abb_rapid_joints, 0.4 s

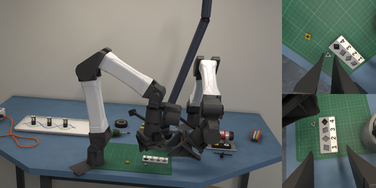R joints 134 34 88 61 127 -90, -117 81 59, 47 38 -80, 70 -71 7, 68. L joints 146 -11 129 65 94 -52, -57 163 62, 9 -2 -100, -31 -95 -1, 21. Camera -878 1009 669, 67 -67 -31, -69 -72 5
T_ROB_R: MoveAbsJ [134.1,34.3,88.1,61.1,126.9,-90.4], vmax, fine, tool0;
T_ROB_R: g_MoveTo 68.0;
T_ROB_L: MoveAbsJ [145.6,-10.6,128.8,65.3,94.1,-52.1], vmax, fine, tool0;
T_ROB_L: g_MoveTo 20.7;

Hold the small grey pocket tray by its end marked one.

T_ROB_R: MoveAbsJ [133.5,35.0,88.2,60.0,126.5,-89.4], vmax, fine, tool0;
T_ROB_L: MoveAbsJ [143.6,-9.1,128.3,64.9,94.1,-50.5], vmax, fine, tool0;
